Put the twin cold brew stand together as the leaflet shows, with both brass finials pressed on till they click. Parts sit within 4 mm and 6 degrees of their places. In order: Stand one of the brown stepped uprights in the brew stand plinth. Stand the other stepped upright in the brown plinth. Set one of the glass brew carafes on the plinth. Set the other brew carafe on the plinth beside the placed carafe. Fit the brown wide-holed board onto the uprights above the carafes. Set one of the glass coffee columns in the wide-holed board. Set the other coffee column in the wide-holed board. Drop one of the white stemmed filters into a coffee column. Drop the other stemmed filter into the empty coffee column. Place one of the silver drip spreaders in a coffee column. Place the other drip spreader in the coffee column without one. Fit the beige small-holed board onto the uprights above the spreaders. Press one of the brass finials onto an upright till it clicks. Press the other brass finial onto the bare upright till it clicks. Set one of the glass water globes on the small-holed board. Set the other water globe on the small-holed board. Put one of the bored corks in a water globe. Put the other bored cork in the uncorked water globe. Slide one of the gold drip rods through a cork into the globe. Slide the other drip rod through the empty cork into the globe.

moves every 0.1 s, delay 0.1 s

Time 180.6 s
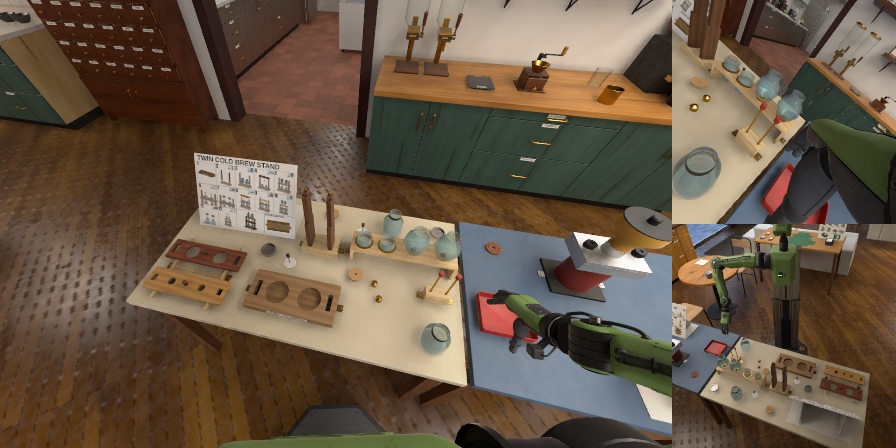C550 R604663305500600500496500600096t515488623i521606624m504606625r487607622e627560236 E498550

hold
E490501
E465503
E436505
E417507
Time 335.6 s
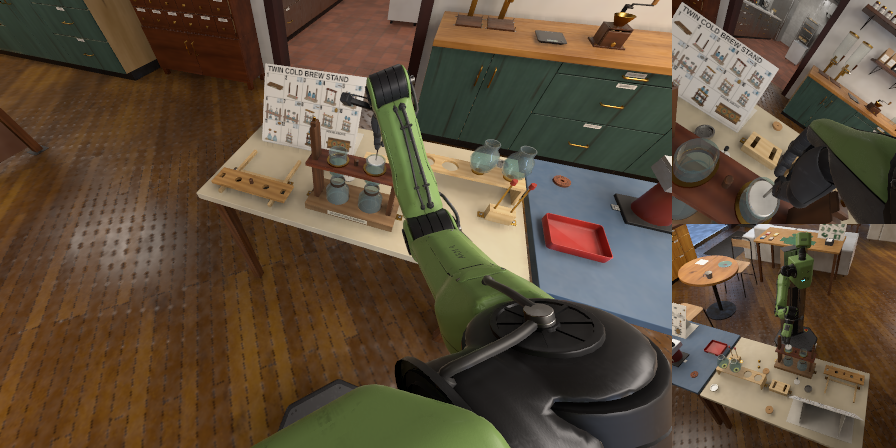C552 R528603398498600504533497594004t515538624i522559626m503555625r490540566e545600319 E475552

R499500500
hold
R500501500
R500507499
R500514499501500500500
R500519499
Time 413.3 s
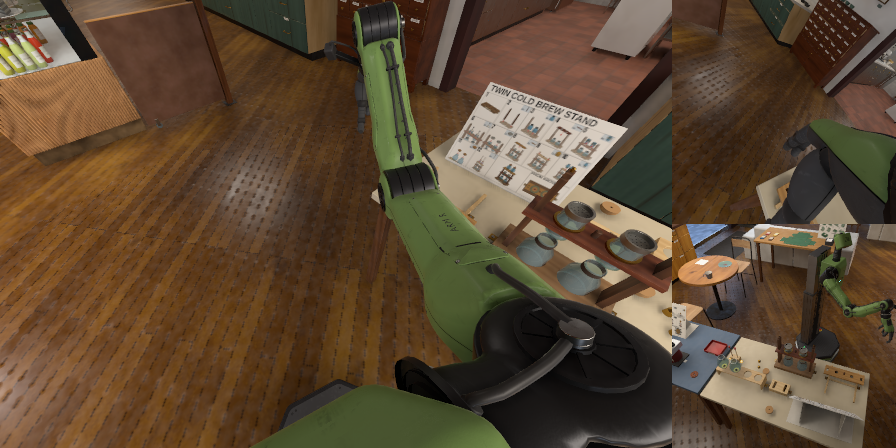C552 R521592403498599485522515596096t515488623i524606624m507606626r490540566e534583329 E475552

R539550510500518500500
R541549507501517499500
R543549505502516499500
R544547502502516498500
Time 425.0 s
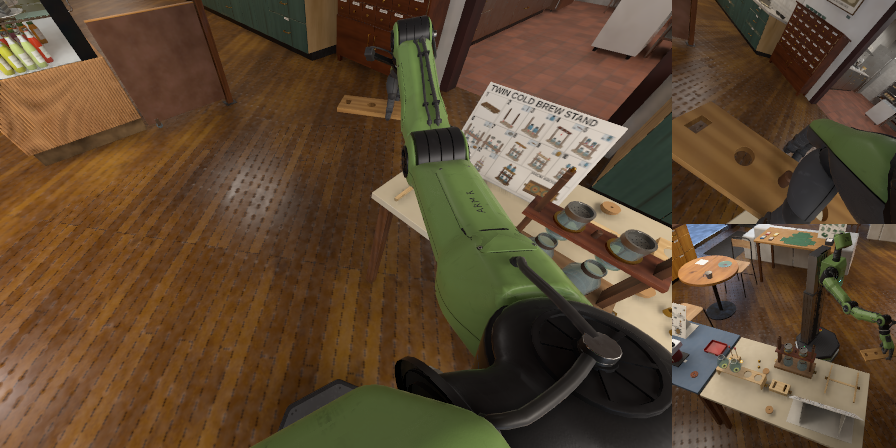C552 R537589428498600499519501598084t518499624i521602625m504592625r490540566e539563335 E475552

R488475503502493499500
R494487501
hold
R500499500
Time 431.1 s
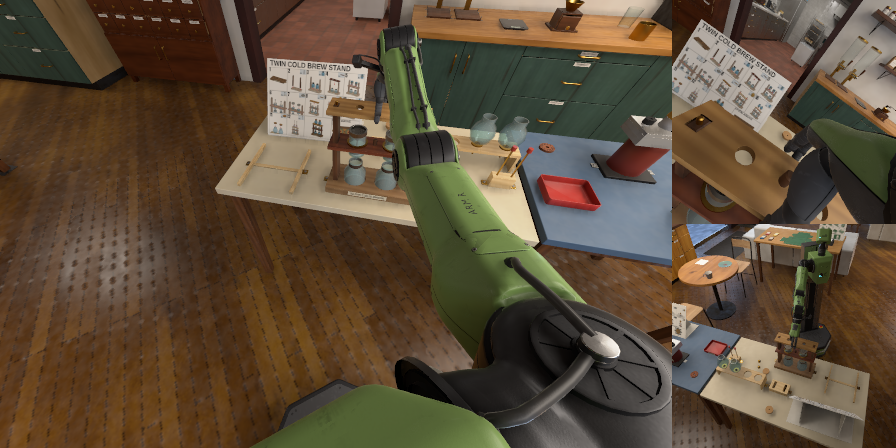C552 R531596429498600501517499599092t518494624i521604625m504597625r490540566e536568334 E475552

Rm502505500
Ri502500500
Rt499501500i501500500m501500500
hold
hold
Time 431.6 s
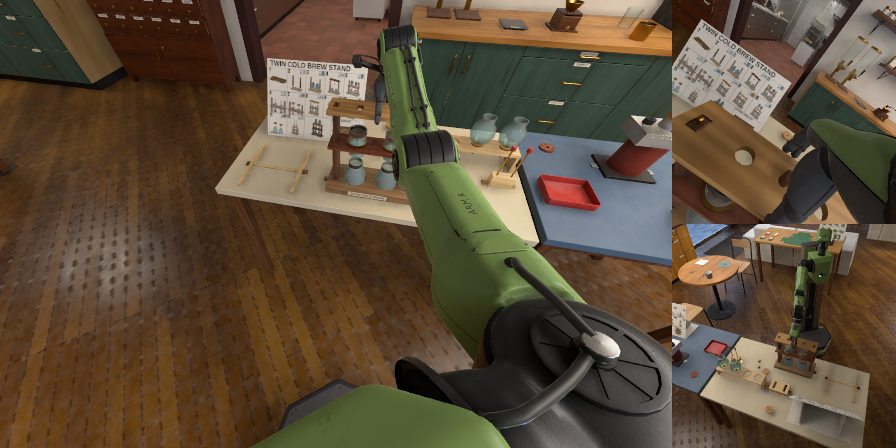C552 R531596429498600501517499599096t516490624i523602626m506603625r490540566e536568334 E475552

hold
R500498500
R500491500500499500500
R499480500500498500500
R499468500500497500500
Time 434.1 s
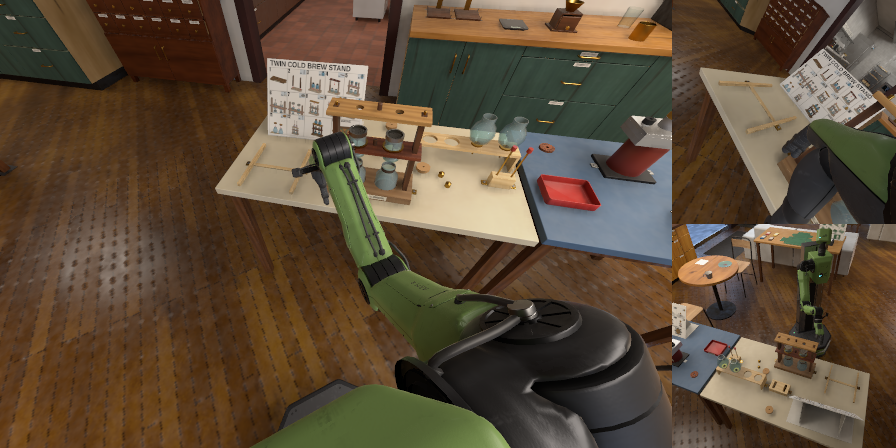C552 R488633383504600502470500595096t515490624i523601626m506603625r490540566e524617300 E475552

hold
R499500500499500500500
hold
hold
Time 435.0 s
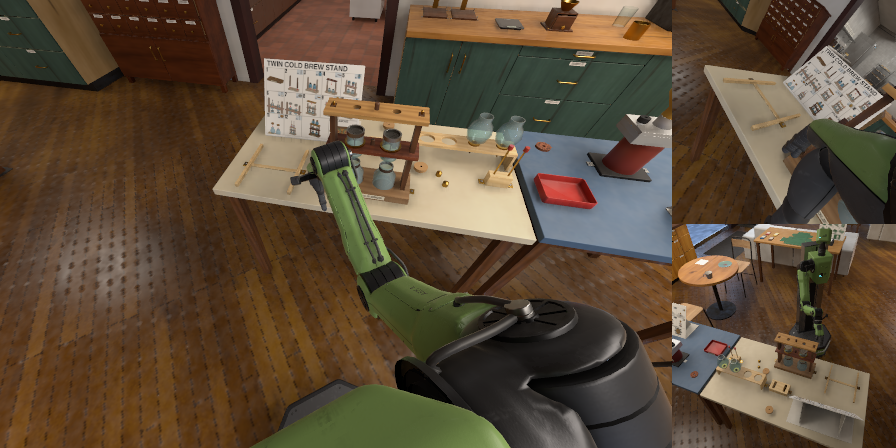C552 R488634382504600501470500595096t515490624i523601626m506603625r490540566e525618300 E475552

B500500446
B500500437
R501500500500500500500 B500500430
B500500425
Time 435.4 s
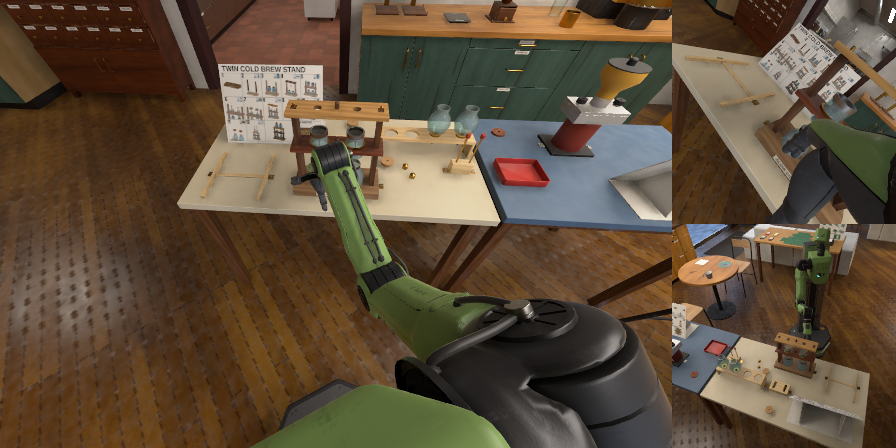C552 R488635382504600501470500595096t515490624i523601626m506603625r490540566e526618299 E475552

B500500421
B500500420
B500500422
B500500425
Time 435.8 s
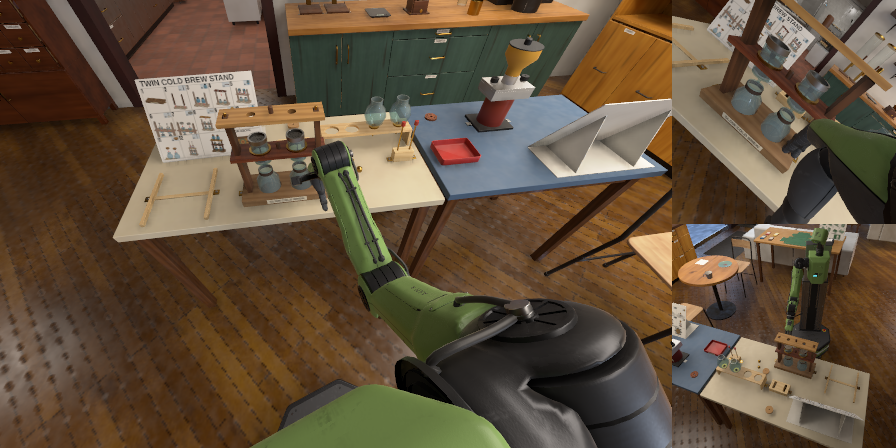C552 R488635382504600501470500595096t515490624i523601626m506603625r490540566e524618300 E475552

B500500430
B500500438
B500500448
R499499500 B500500459
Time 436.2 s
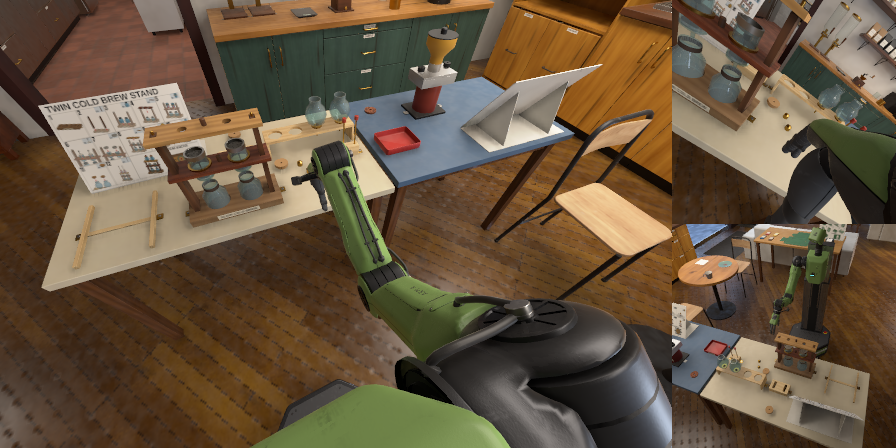C552 R488635382504600501470500595096t515490624i523601626m506603625r490540566e525618300 E475552

B500500470
R499500500 B500500483
R499500500 B502500495
B510500500
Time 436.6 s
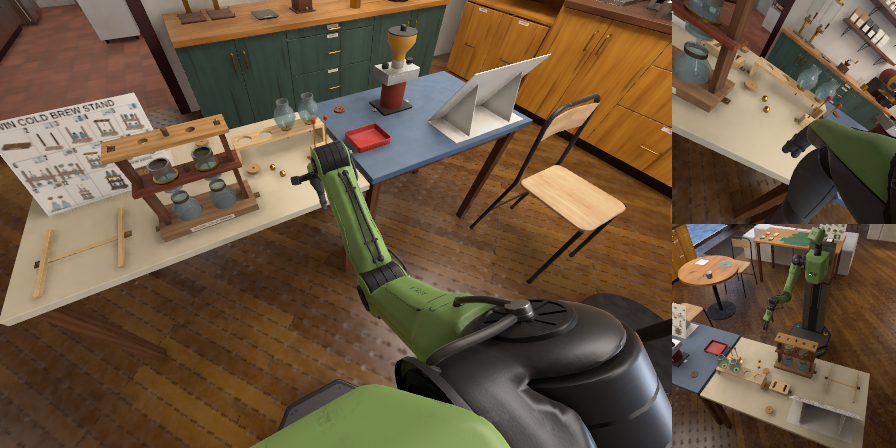C552 R487634382504600501470500595096t515490624i523601626m506603625r490540566e524618300 E475552

B523500501
B536500501
R499503503 B546500501
B555500501
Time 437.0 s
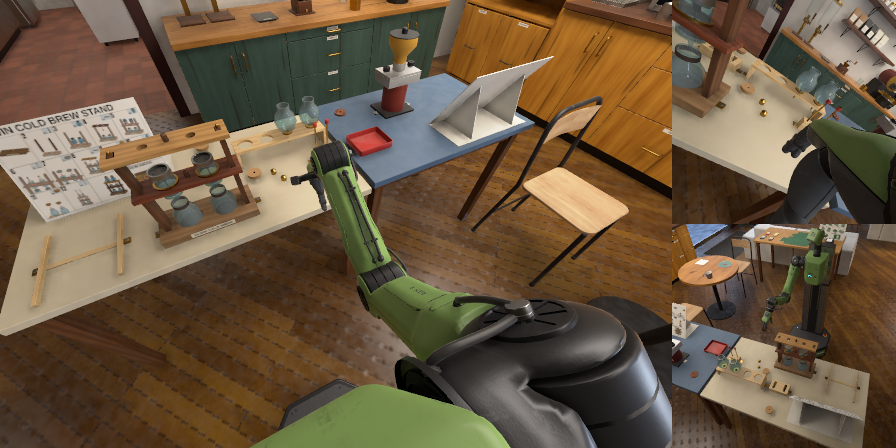C552 R487634382503600501470500595096t515490624i523601626m506603625r490540566e522618303 E475552

B562500500
B565500500
B566500500
B565500500
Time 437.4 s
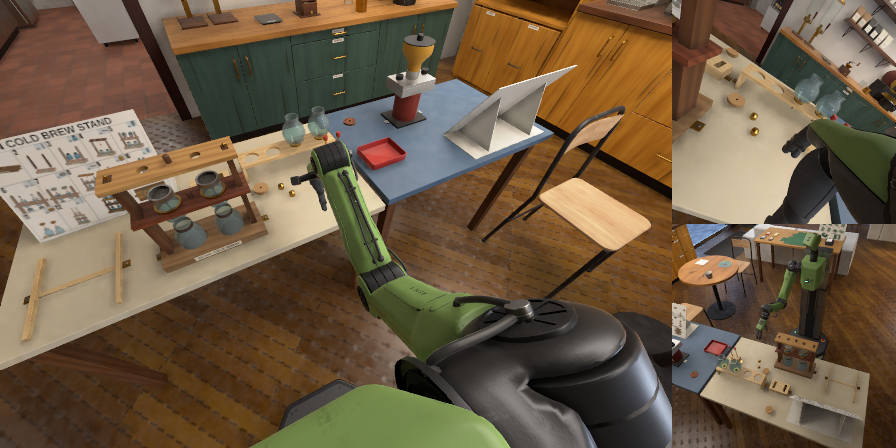C552 R488635382504600501470500595096t515490624i523601626m506603625r490540566e522618303 E475552

B560500500
B553500500
B544500500
B533500500
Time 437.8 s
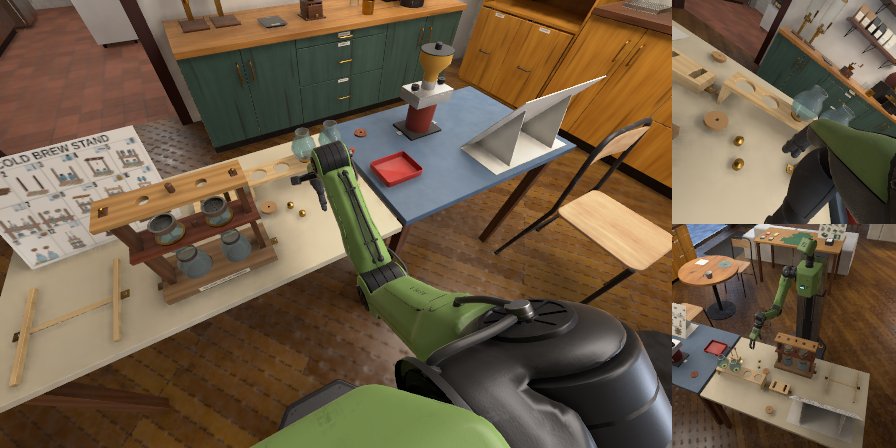C552 R488635382504600501470501595096t515490624i523601626m506603625r490540566e523618301 E475552

B521500500
hold
hold
hold
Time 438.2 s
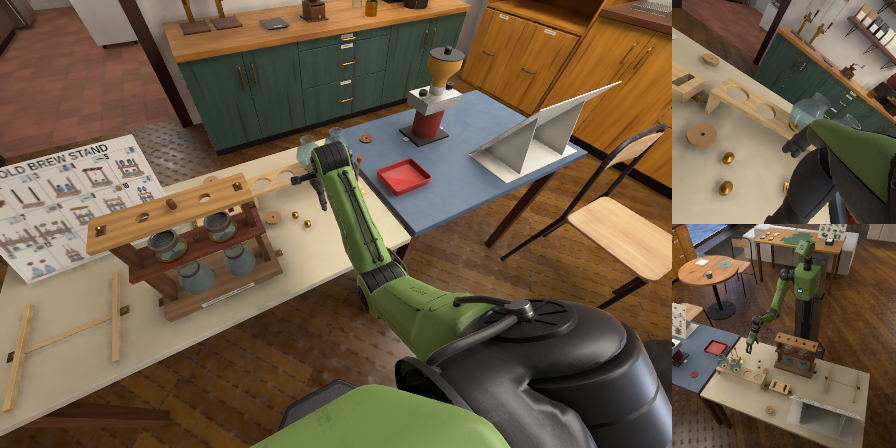C552 R488635382504600501470501595096t515490624i523601626m506603625r490540566e524618299 E475552

hold
hold
hold
hold
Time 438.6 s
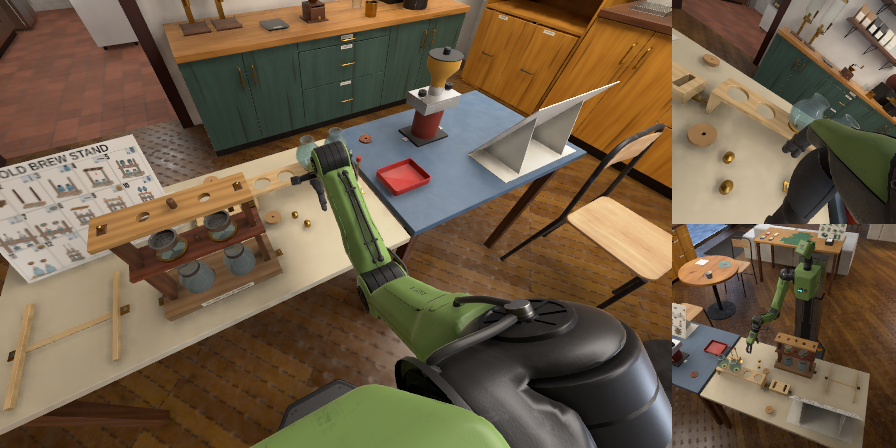C552 R488635382504600501470500595096t515490624i523601626m506603625r490540566e524618300 E475552

R500500498t500501500m500499500
R501502489t500512501i500494500m500491500
R503504477500499500500t500515501i500491500m500488500
R504506463500498501500t500513500i500491499m500488500
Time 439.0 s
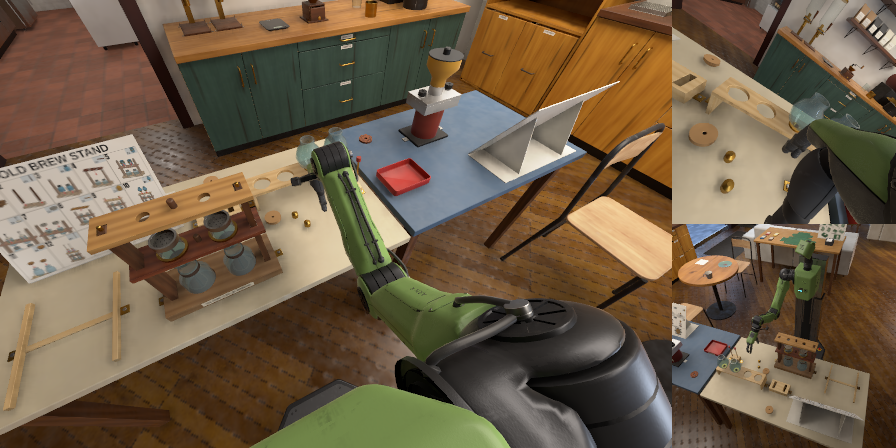C552 R488635379503600501469500595086t515497625i523597626m506598625r490540566e525620296 E475552

R502508457499497501500t500511500i500492499m500488500
R491516474499496501500t500512500i500490500m500488500
R478523499499495502500t500513500i500488500m500488500
R470525524499495501500i500488500m500489500
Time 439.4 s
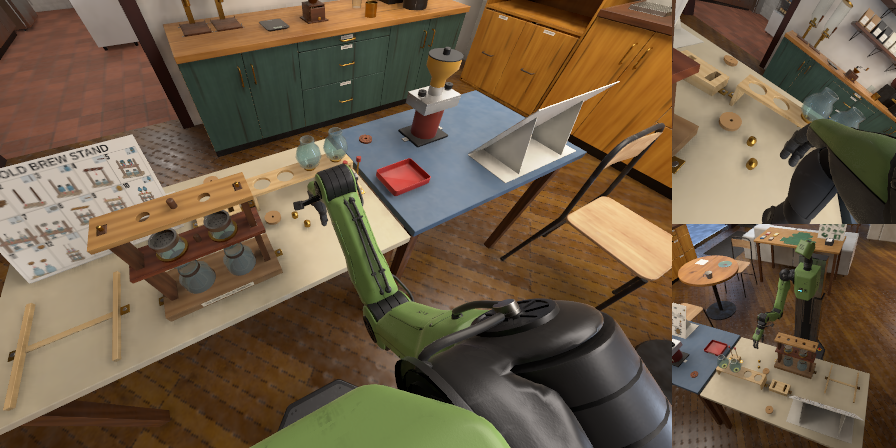C552 R486640367502600501465500594056t515513625i523585626m506582625r490540566e524625288 E475552

R467521538499496501500t500502500i500490500m500495500
R468518541500497501500t500502500i500495500m500496500
R470517538501497501500t500503500
R473517531501497501500t501515497i500494499m500492498r500500498
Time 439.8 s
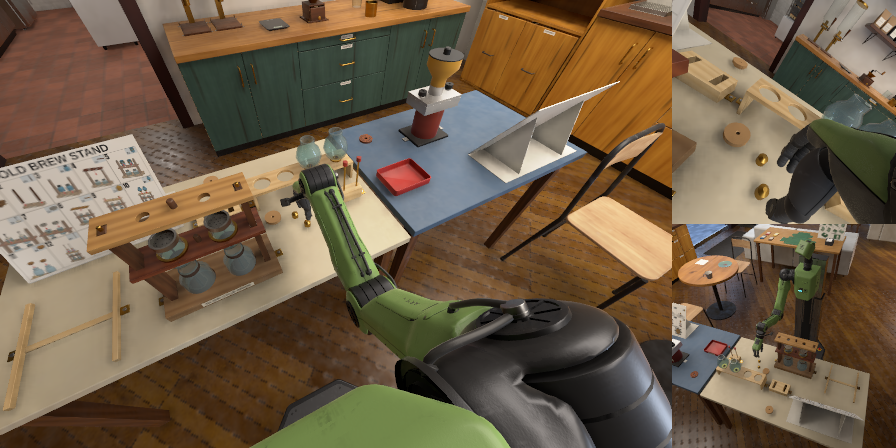C552 R473649381500600499459501591040t515519625i523574626m506574625r490540566e515617298 E475552

R477518524501497500500t500503500i500498500m500498500r500499500
R485518515t499497500i500501500m500501500r500500501
R492516508501499500500m500504501
R497509503
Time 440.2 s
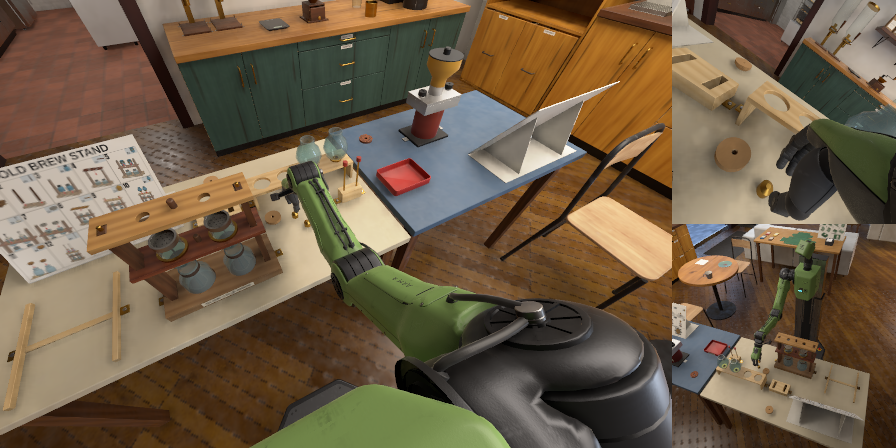C552 R465657390500600499456501590034t515523624i523572625m506572625r490540566e511610304 E475552

R499503501
hold
R500500500
R500501500
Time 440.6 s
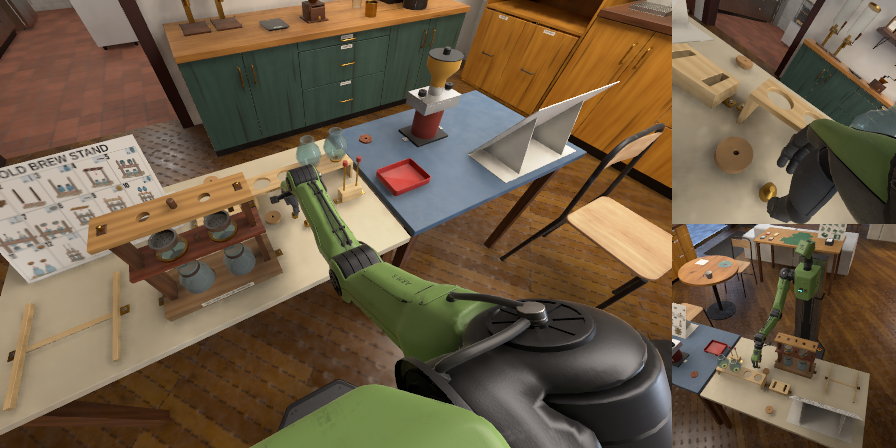C552 R464658390500600500456500590038t515520624i523574625m506573625r490540566e510610304 E475552

R500510500
R501519500
R501520500
R500516500
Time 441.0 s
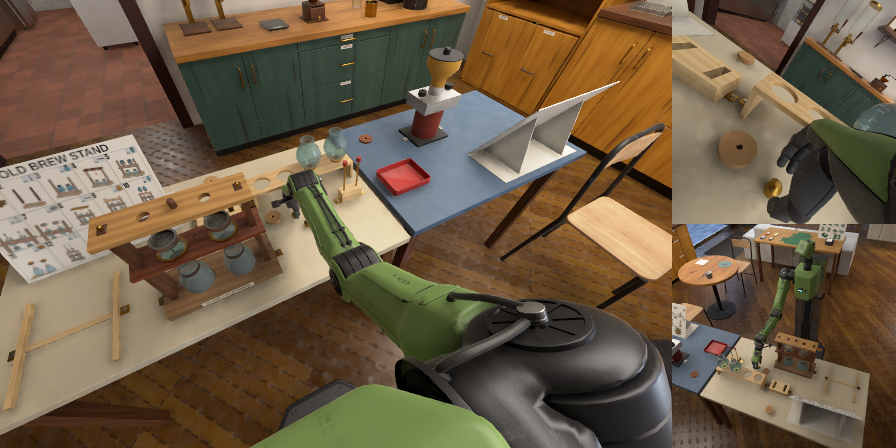C552 R465665390500600500456500590038t515520624i523574625m506573625r490540566e510610305 E475552

R499509500
hold
hold
hold
Rt500505500i500495500m500495500
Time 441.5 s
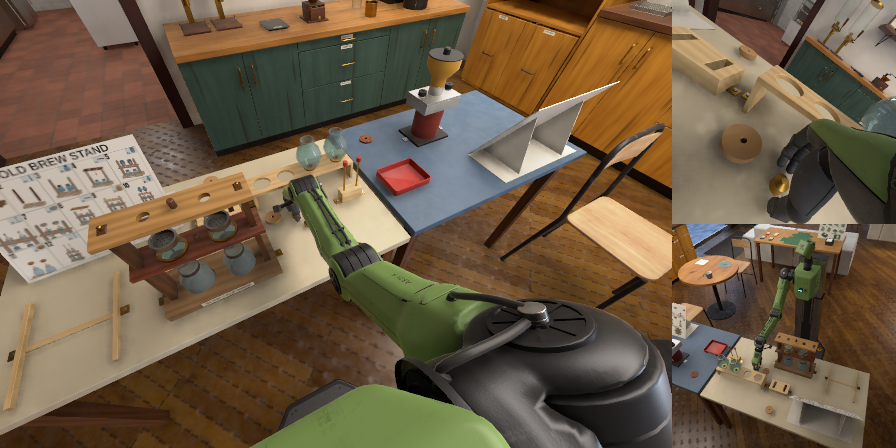C552 R464667390500600500456500590038t515520624i523574625m506573625r490540566e510609305 E475552

hold
Rt500505500i500495500m500495500
Rt500504500i500495500m500495500
Rt500504500i500495500m500495500
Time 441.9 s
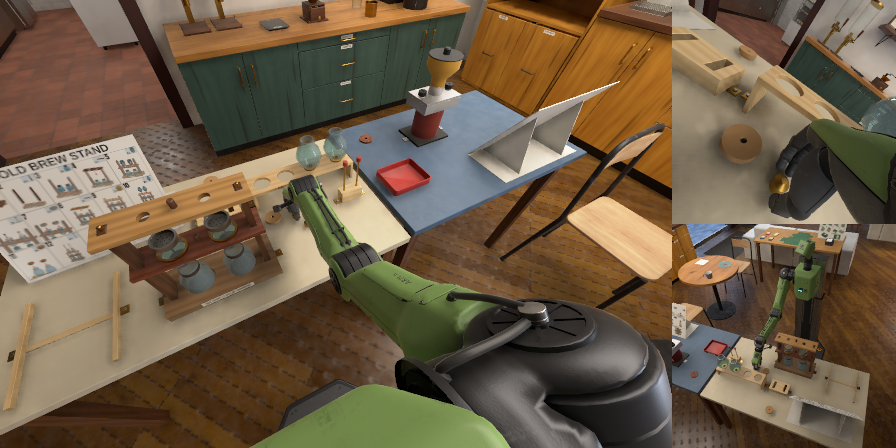C552 R464667390500600500456500590027t515526624i523568625m506567625r490540566e510609305 E475552

Ri500495500m500495500
Rt500504500i500495500m500495500
Rt500504500i500495500m500495500
Rt500501500i500495500m500495500
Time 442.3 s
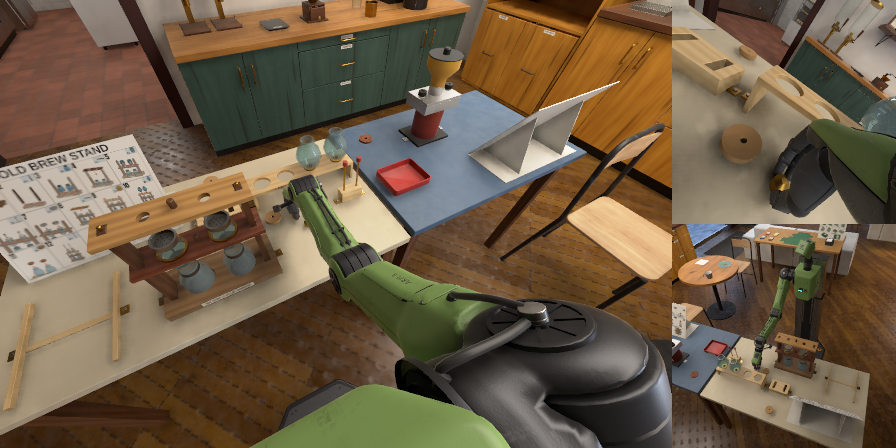C552 R464667390500600500456500590017t515529625i523561626m506561626r490540566e510609305 E475552

Ri500499500m500499500
Rt501508498i500497499m500497498r500500499
Rt502517496i499495498m500494497r500500497
Rt502520494i499492497m500492496
Rr500500497
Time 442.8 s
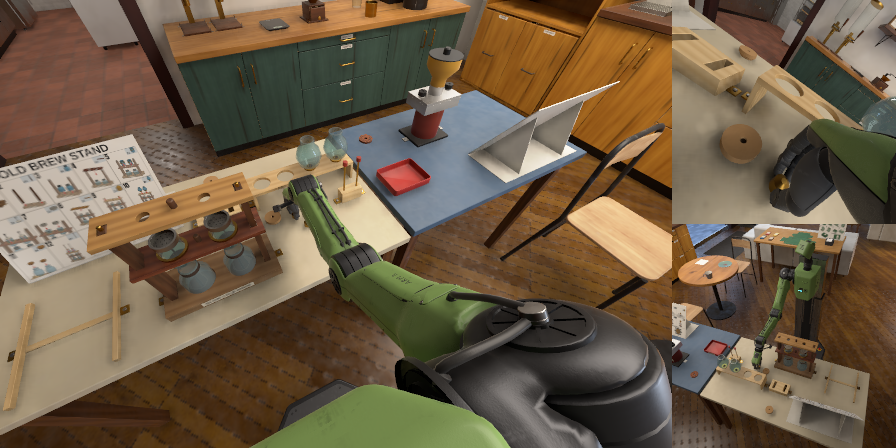C552 R464667390500600500456500590015t515531624i524560626m506561625r490540565e510609305 E475552

Rt501519494i498490497m499490496r500500497
Rt501518494r500500497
Rr500500497
hold
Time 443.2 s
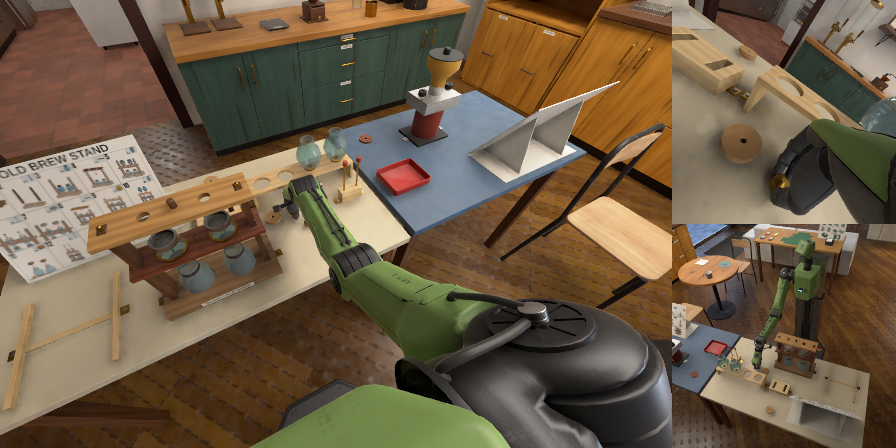C552 R465667390500600500456500590014t515531624i523560626m506560625r490540561e510609305 E475552

Rr500501497
R500495500
R500486501
R498473505500501500500i499490496r500501498
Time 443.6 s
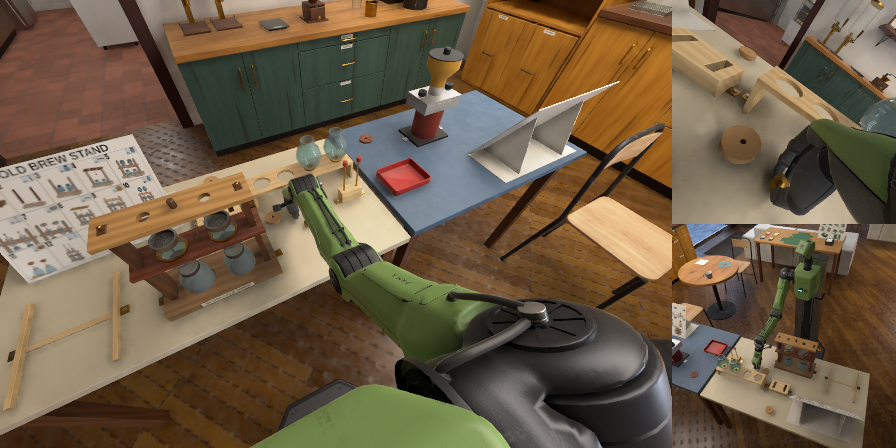C552 R464664390500600500456500590014t515531624i523560626m506560625r490541558e510610305 E475552

R496461511500501501500
R493451518500502501500
R492445522499503501500
R490441523499502501500
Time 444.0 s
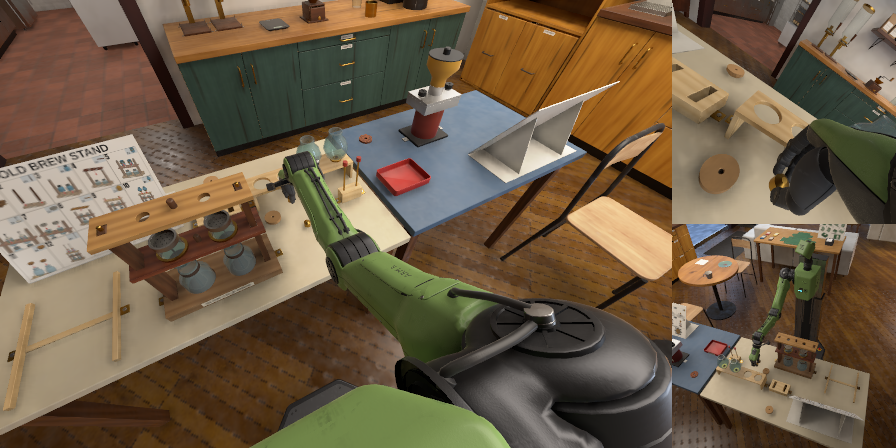C552 R462645397498600499458500591014t515531624i524560625m506560625r490542556e508602311 E475552

R487440520499502501500
R481441513499500502500
R472443504500497502500
R465447495500494501500
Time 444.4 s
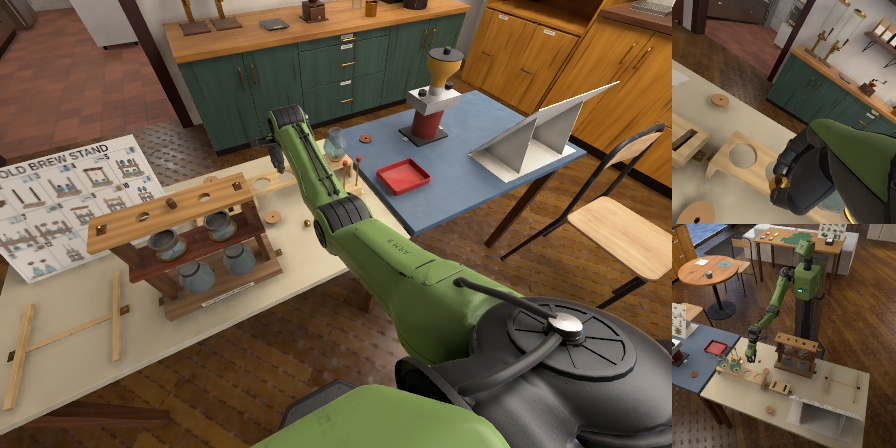C552 R454621403496600498458500591014t515531624i524560625m506560625r490542556e502586319 E475552

R460450488499492500500
R458454483500490500500
R457456478500489500500
R457459473501489500500
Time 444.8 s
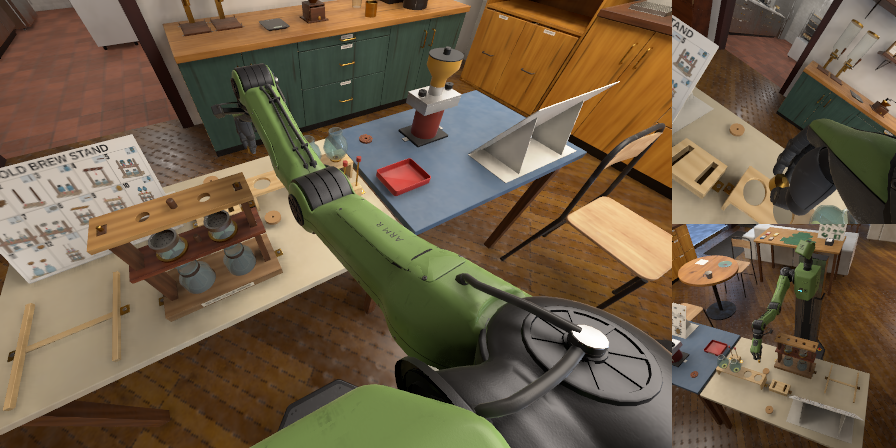C552 R435599395497600497444500583014t515531624i524560625m506560625r490542556e492573319 E475552

R457460470501488499500
R458463468501487498500
R461466467501488498500
R468472469501490499500
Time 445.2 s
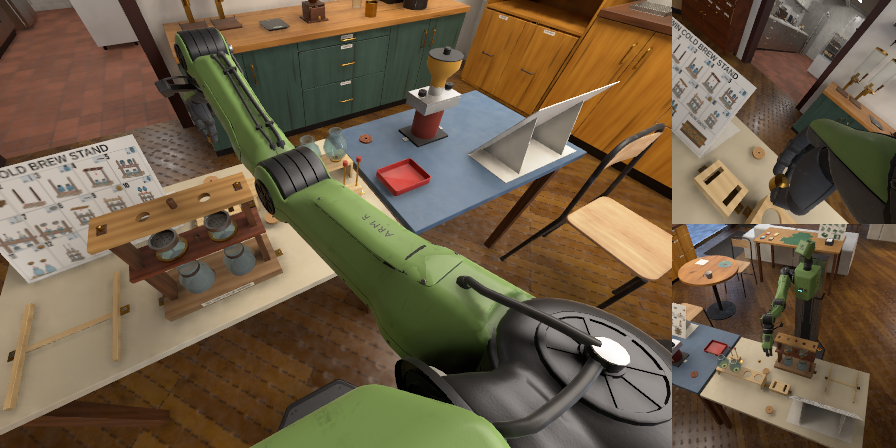C552 R420586383499600499432500573014t515531624i524560625m506560625r490542556e483562315 E475552

R477480476501492499500
R487488486501495499500
R495496494
R499499498
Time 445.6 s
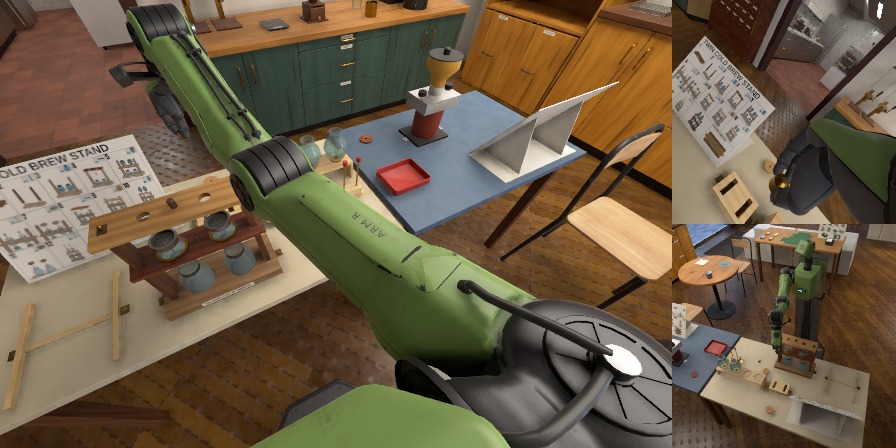C552 R414580377500600500426500568014t515531624i524560625m506560625r490542556e479558313 E475552

hold
hold
B496500505
B486500518
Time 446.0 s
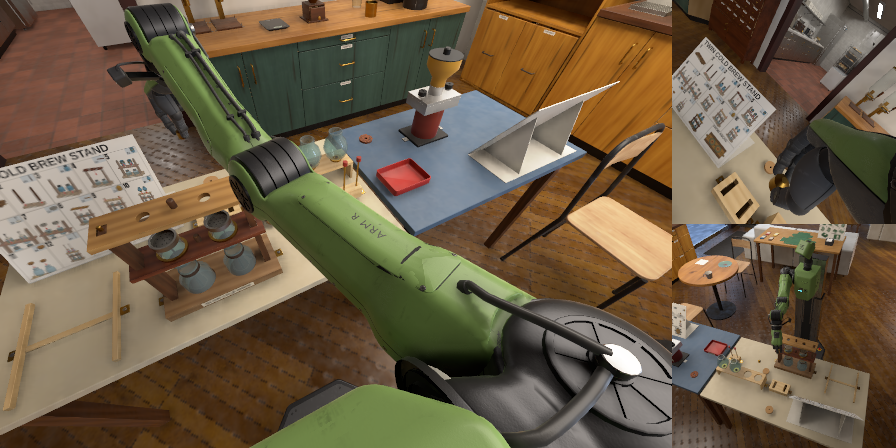C552 R413580376500600500426500568014t515531624i524560625m506560625r490542556e479558312 E475552

R500499498 B472499536
R499497495 B460498553
R498496495501499500500 B452497562
B450497563
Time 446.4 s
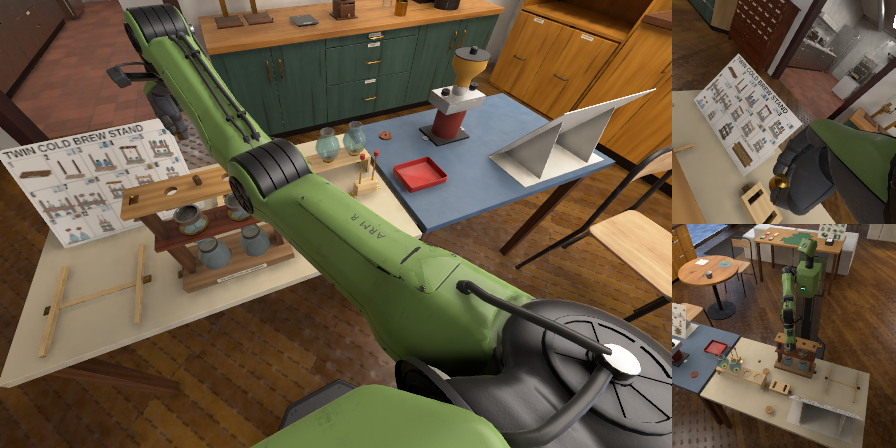C552 R413580376500600500426500567014t515531624i524560625m506560625r490542556e479558312 E475552

R501500501 B454498557
B464498545
B478499529
R500502503
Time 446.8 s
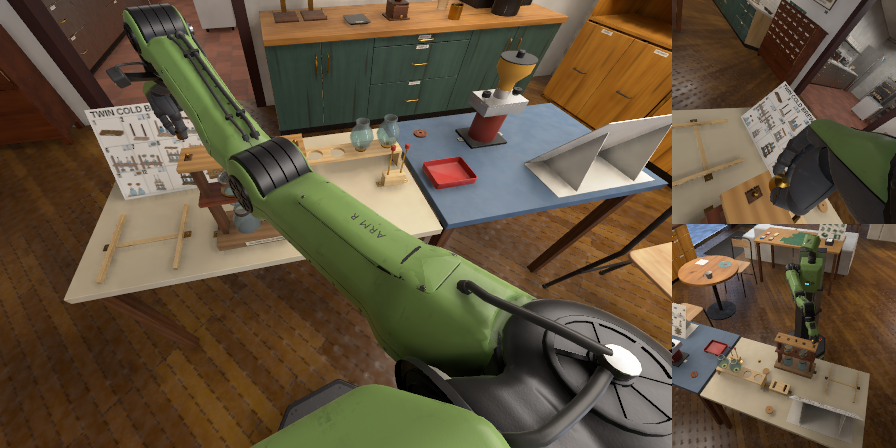C552 R413579377500600500426500567014t515531624i524560625m506560625r490542556e478558313 E475552

R501502504
hold
hold
R500498497
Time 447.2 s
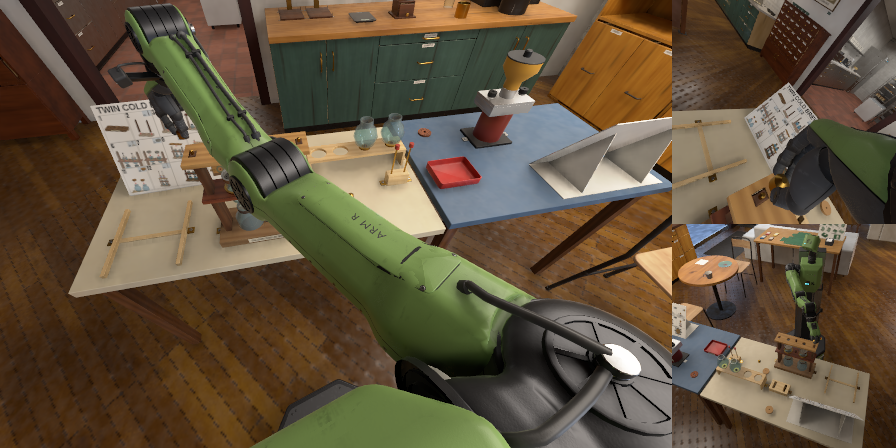C552 R413580376500600500426500567014t515531624i524560625m506560625r490542556e479558312 E475552

hold
Rt500519494i497490497r500501500
hold
hold
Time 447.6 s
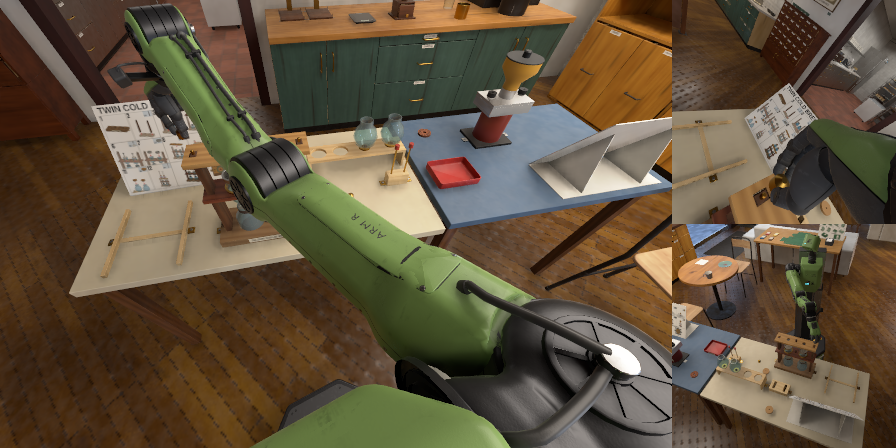C552 R413580376500600500426500567014t515531624i523560626m505560625r490543556e479558312 E475552

hold
R500506500
R501513501500499500500
R501516501
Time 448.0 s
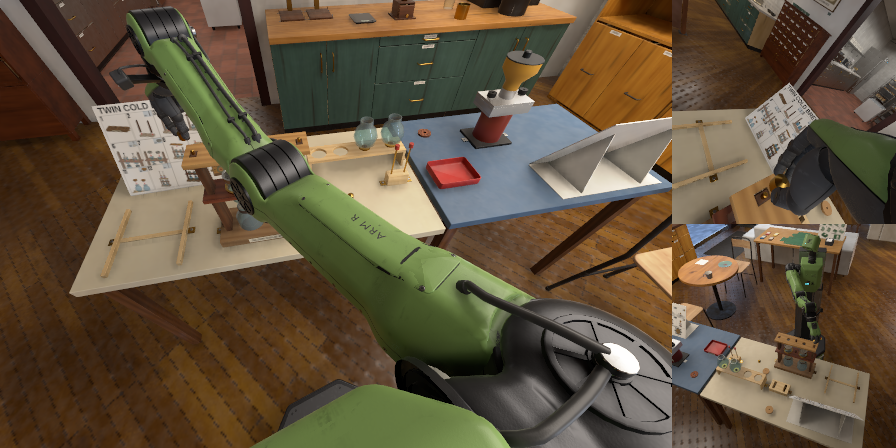C552 R414582377500600500426500567014t515531624i523560626m505560625r490543556e479560312 E475552

R500513500500499500500
R500507499
R500503499
hold
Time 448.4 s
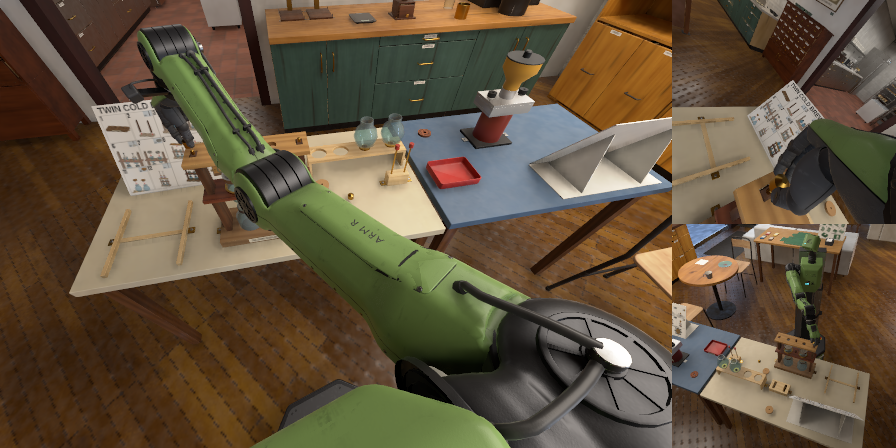C552 R414586377500600500425500566014t514531624i523560626m505560625r490543556e479563312 E475552

hold
R500503500501499502500
R500506499502499503500
R501508499
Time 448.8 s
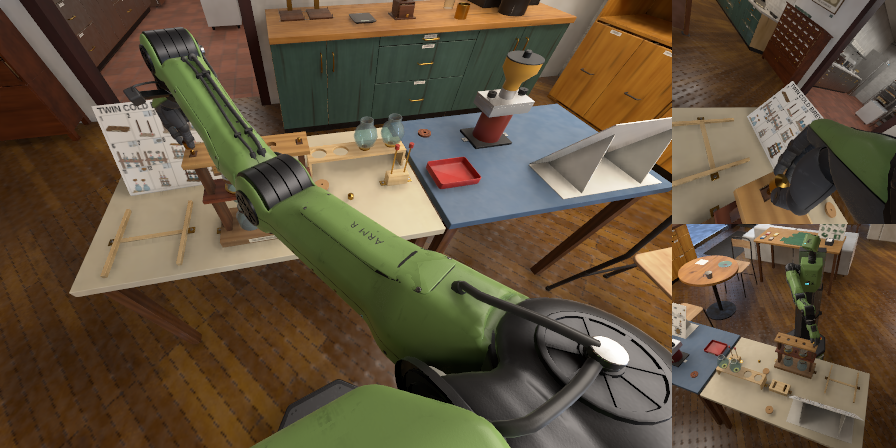C552 R414587377498600502425498566014t514531624i523560626m505560625r490543556e479566311 E475552

R501507500
R500508500500499500500
R500507500
R500504500
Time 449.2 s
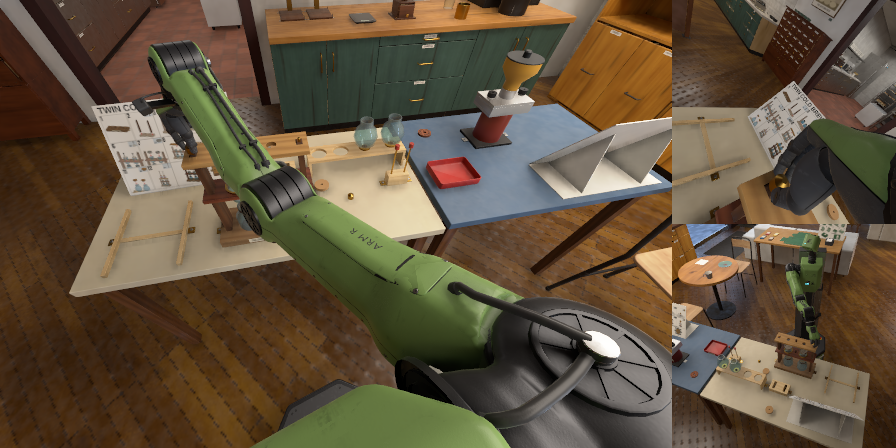C552 R414591376498600502424497565014t515531624i523560626m505560625r490543556e480569311 E475552

hold
hold
hold
R500501500
hold
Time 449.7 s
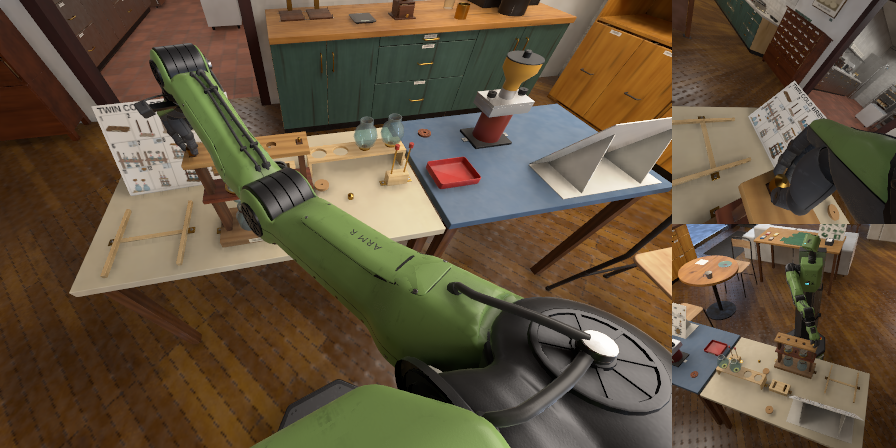C552 R414591377498600502424497565014t515531624i523560626m505560625r490543556e480569311 E475552

R501501500
R501501500500500500500
hold
hold
R500506501t501521493i498488496
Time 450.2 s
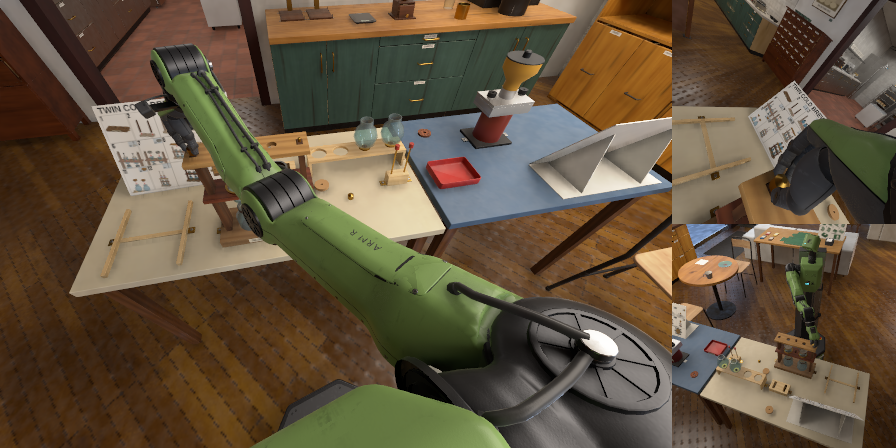C552 R414591377498600502424497565014t514531624i523560626m505560625r490543556e480570311 E475552

R500511501
R501515500500499500500
R501519501
hold
